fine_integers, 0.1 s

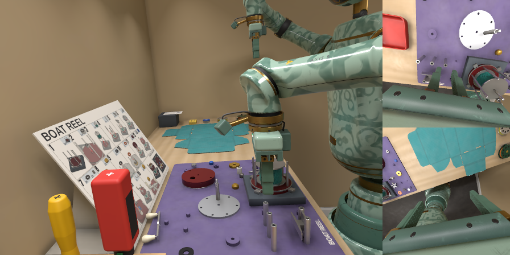R 391 -237 371, 0 0 -100, 0 -100 0, 110. L 409 409 104, 0 -1 -100, 3 -100 1, 25. Base. Camera 446 907 358, 21 -95 -24, -98 -19 -10
39138,-23729,37090,-31404,1,20,11000,40883,40901,10381,31331,428,-21,2500,0,0,0

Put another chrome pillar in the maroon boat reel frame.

39128,-23758,37085,-31407,0,24,11000,40965,41117,8932,31417,241,49,2500,3,-8,0
